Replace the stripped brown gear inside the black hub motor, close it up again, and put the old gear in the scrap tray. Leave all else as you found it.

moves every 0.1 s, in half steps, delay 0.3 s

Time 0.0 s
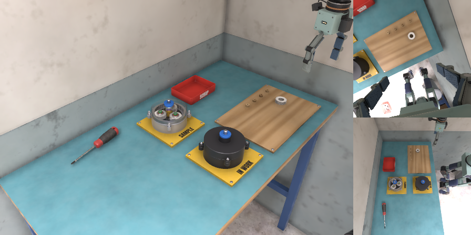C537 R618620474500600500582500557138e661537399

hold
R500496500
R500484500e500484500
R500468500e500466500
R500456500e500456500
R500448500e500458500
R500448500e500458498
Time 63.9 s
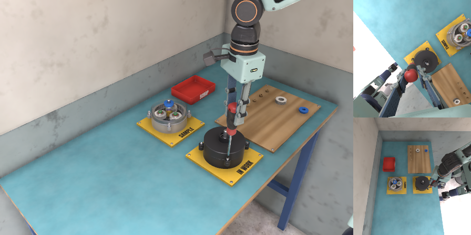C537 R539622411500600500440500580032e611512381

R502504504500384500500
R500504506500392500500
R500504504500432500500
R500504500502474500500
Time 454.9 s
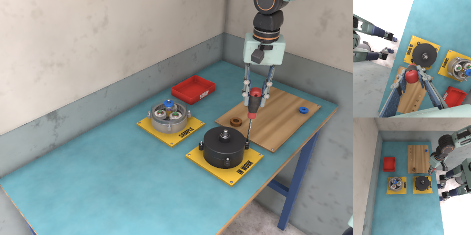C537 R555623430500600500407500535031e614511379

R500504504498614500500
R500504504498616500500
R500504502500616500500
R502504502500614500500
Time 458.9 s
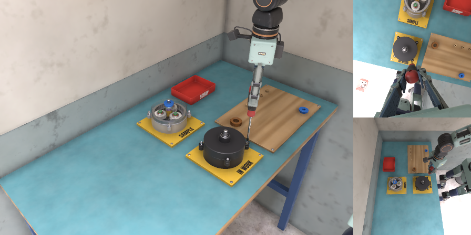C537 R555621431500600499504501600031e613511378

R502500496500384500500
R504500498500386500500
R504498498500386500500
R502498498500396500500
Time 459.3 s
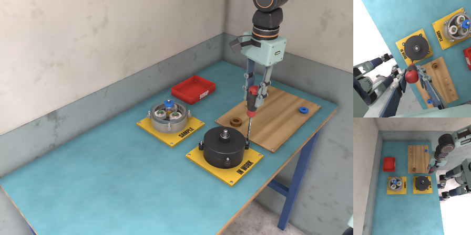C537 R555622430500600500427500568031e614511378

R500500498500432500500
R500502500500474500500
R500502500
R500502500
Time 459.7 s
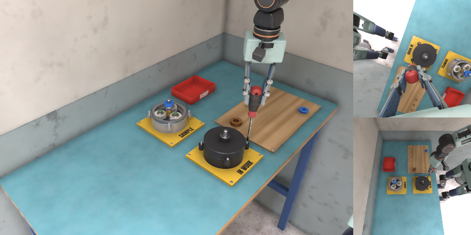C537 R556621430500600500400500496031e615510379

R500506500
R500512500500508500500
R498510500500546500500
R498506500500588500500
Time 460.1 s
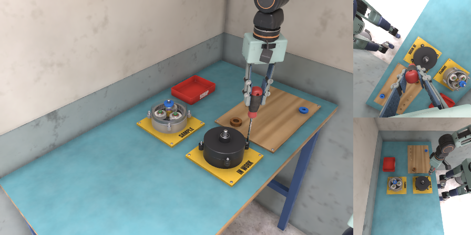C537 R556622429500600500400500491031e615511379

R498506502500610500500
R498506504498614500500
R498506504498616500500
R498506504500614500500
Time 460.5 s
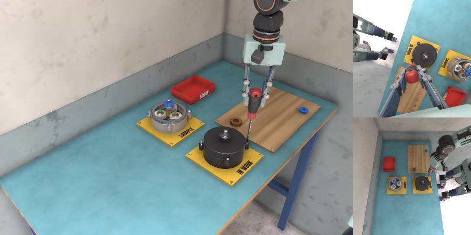C537 R555623430500600500406500534031e614511379

R500506502500614500500e488502490
R500506504500616500500
R500506502500616500500
R502506502500616500500
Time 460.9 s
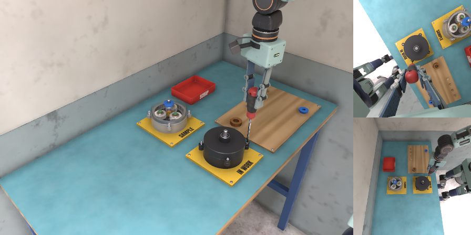C537 R555623430500600500464500593031e612511378

R502506502500614500500
R502506502498616500500
R502506502498616500500
R502506500500614500500
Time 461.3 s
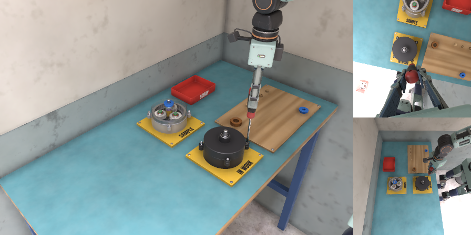C537 R555623431500600500546500589031e611511376

R502506500500614500500
R504506500500606500500e490502488
R502506500500566502500
R500506500500526500500
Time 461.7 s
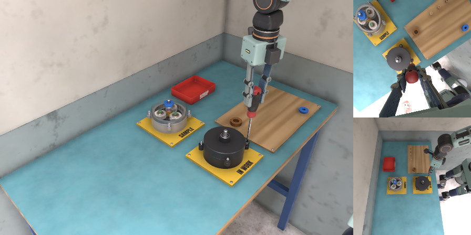C537 R556623431500600500597500523031e609511375

R500506500500506500500
hold
R500506500500510500500
R500506500500544500500
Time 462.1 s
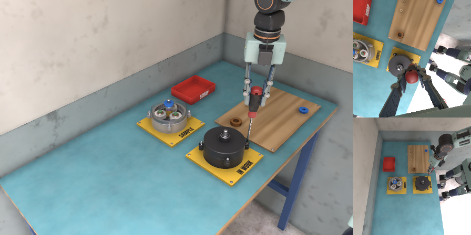C537 R556623431500600500599500484031e609512374

R500506500500580500500
R500506500500598500500
R500506500500596500500
R500506500500564502500
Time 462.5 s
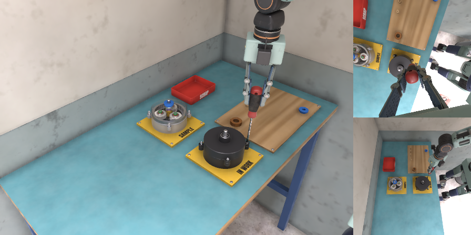C537 R556623431500600500593500463031e608512373

hold
hold
hold
R498504500
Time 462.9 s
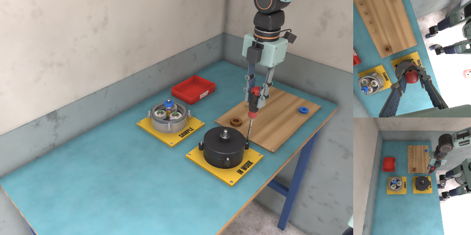C537 R557623431500600500562500422031e607512372

R500500500500502500500
R500490502500486500500
R500480502500466502500
R500472500500438500500
R498470502500416500500
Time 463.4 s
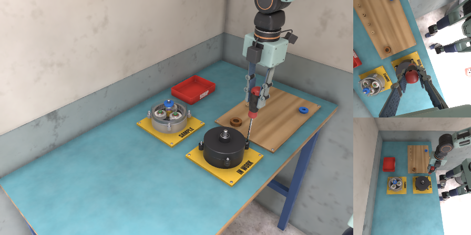C537 R557623431500600500563500422031e608512372

R490476508502402500500
R486484512500398500500
R482494516500398500500
R476498520500394500500
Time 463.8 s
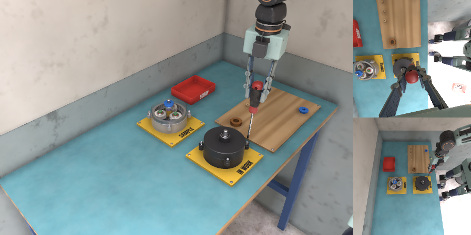C537 R556617432500600500593500464031e612511373

R474498520502394500500e474508512
R476500520502394500500
R476500518502396500500
R476500522502396500500
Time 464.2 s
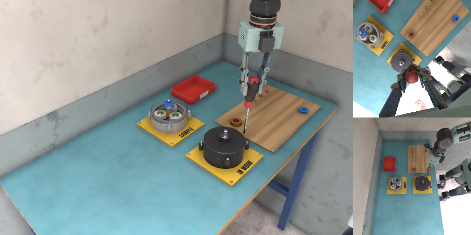C537 R552616435500600499592500540031e607512376

R476500522500396500500
R476500520500394500500
R476498520502394502500
R476498520502394502500
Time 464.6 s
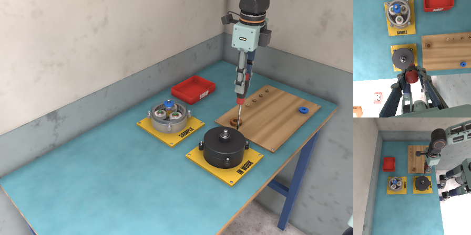C537 R547616440501600500538500593031e603514381

R476500520502396500500
R476502520500394500500
R480504516500396500500
R486508512502398500500e492510518
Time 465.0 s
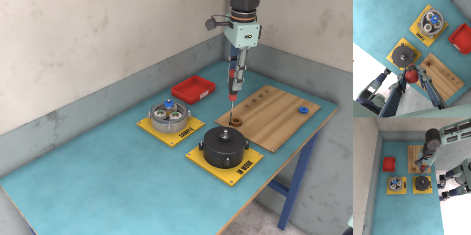C537 R541615444500600500461500592031e601517386

R492512506502402500500e496508512
R496516502500408500500e500504514
R500514502500430500500
R500510500500456502500
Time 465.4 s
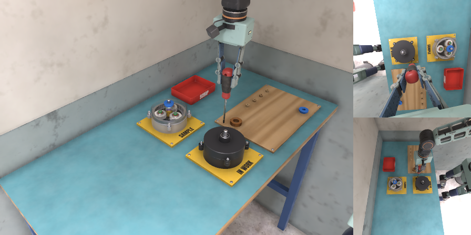C537 R537617447500600500408500539031e599519391

R500504498500478500500
hold
hold
hold
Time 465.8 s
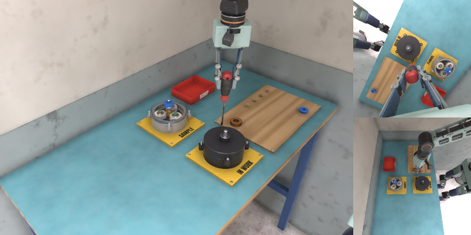C537 R537620447500600500400500494031e600519393

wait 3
R500500500
hold
R498504502
R498508502
R500512502
R500512500
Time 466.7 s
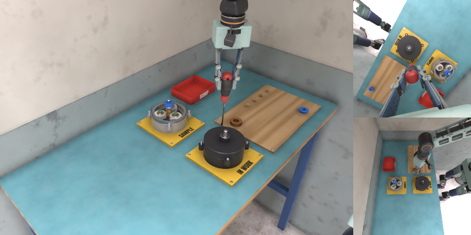C537 R537620447500600500400500493031e599519393

R500510500
R500506500500506500500
R498506500500546500500
R498506500500590500500
